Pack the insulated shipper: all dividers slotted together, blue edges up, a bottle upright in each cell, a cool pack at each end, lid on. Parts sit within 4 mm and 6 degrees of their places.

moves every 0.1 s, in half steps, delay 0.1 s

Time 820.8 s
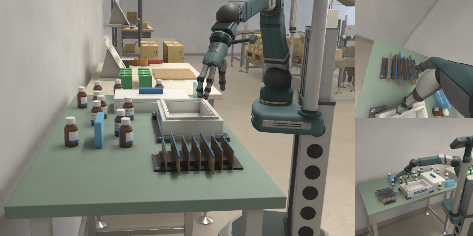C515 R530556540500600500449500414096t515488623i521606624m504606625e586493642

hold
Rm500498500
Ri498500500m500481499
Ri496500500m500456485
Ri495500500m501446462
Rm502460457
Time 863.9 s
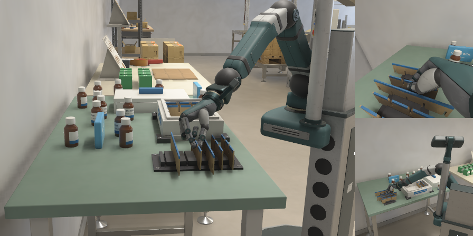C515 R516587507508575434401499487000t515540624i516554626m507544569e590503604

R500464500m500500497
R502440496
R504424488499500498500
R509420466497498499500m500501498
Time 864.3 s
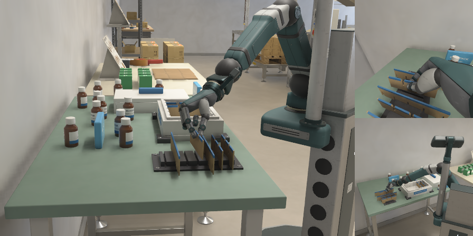C515 R517577506508575434401499487000t515540624i516553626m507544566e592501606

R513430446494496502500
R512456442491496501500
R512480449493496500500
R508494468
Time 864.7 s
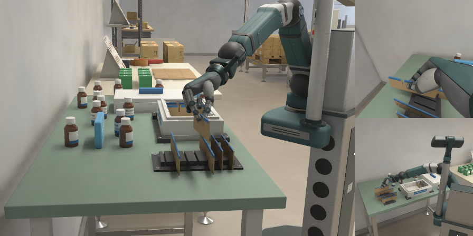C515 R519565495510571431401499484000t515540624i516553626m507545564e594502604

hold
R502498499498500501500
hold
hold
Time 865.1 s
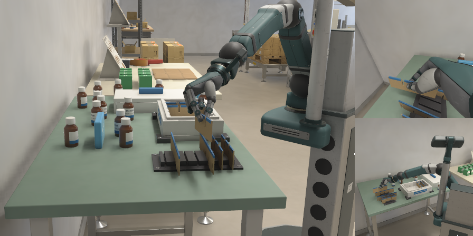C515 R520564493510571430401498484000t515540624i516553626m507545564e594502603

B500500499
B498500496
B493500491
B487500486
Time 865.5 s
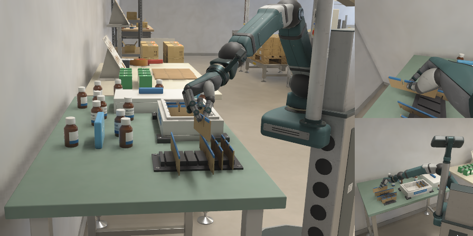C515 R518564494509571430401498485000t515540624i516553626m507545564e594502603

B481500483
B476500479
R498500501 B471500474
B466500469
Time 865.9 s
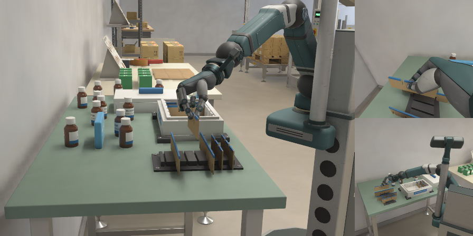C515 R513564499503571429400498493000t515540624i516553626m507545564e597502601

B461500463
R501500502 B457501456
B453501449
B448501444
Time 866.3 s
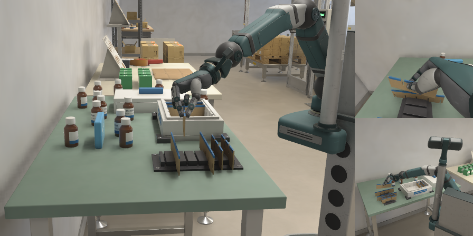C515 R506565506492571430400498510000t515540624i516553626m507545564e606502593

R500500500 B445502439
B442502432
B439503428
B436503423
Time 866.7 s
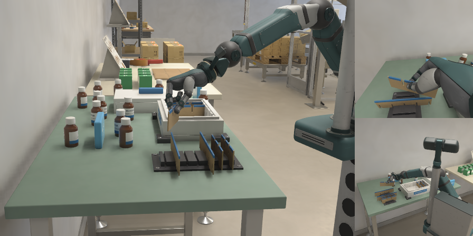C515 R500565517478571433404498529000t515540624i516553626m507545564e615502582

R500500500 B433504420
B432504417
B431504416
B430505414
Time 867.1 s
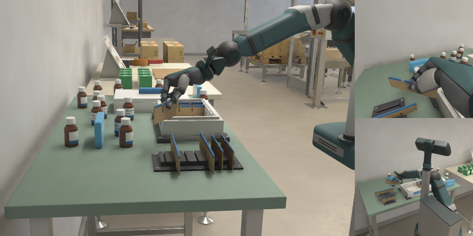C515 R495565532462571440414498552000t515540624i516553626m507545564e623502567

B429505413
R499500503 B429505414
B429505415
B429506415
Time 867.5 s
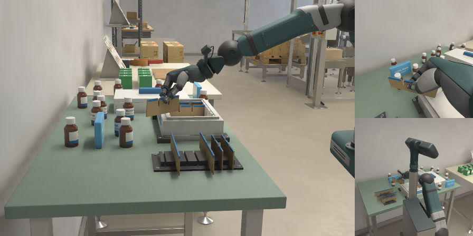C515 R494565547450571450428498570000t515540624i516553626m507545564e626502554

B431506417
B433505420
B435505424
B437505425
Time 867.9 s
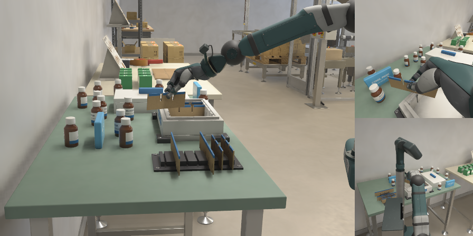C515 R497565565438571466450498587000t515540624i516553626m507545564e626502534

B440505428
R500500500 B443504433
B446504438
B450504442
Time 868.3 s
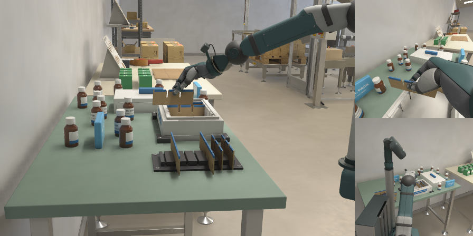C515 R502565576433571478467498594000t515540624i516553626m507545564e623502523

B455503447
B459503454
R499500498 B464502459
B469502466
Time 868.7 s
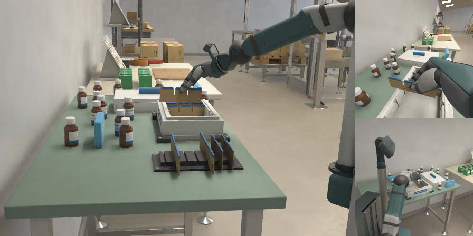C515 R508565586430571490485498599000t515540624i516553626m507545564e618502511

B474502472
B479501479
B485501487
R499498498 B490501491
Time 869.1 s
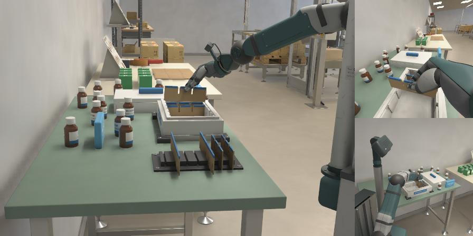C515 R511565589430571495492498600000t515540624i516553626m507545564e614502506

hold
hold
hold
hold
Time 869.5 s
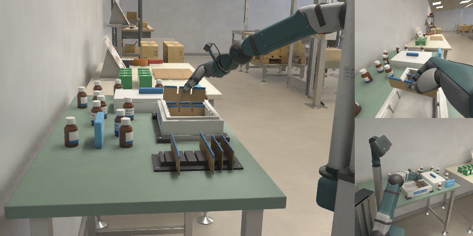C515 R510565589429571496492498600000t515540624i516553626m507545564e614502506

R500500500
hold
R500500500
hold
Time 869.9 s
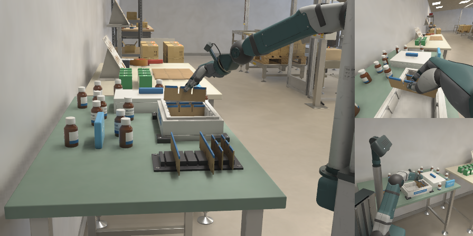C515 R511565589429571496492498600000t515540624i516553626m507545564e614502506

hold
hold
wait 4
R508508497496502501500
R514516493493504500500
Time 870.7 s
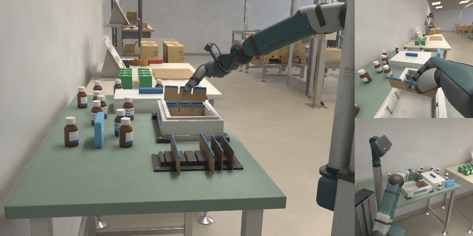C515 R511565589429571496493499600000t515540624i516553626m507545564e614502506

R511520495
R506520498
R506516501500502500500
R508512502
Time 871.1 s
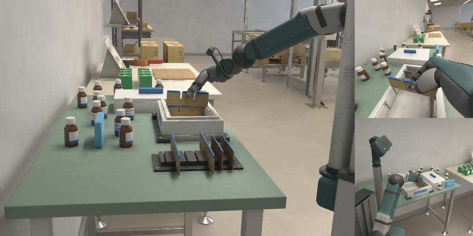C515 R513569588429571495494501600000t515540624i516553626m507545564e614502506

R507520500
R503526501
R500520500
hold
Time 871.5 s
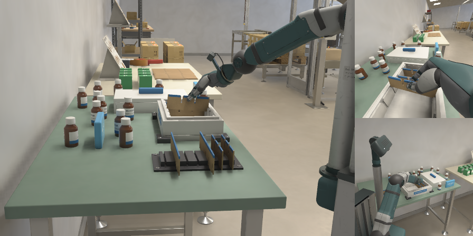C515 R513573589429570495495501600000t516540624i516553626m507545564e614503507

hold
R503500501
hold
R503504501
R500518500
R500534500
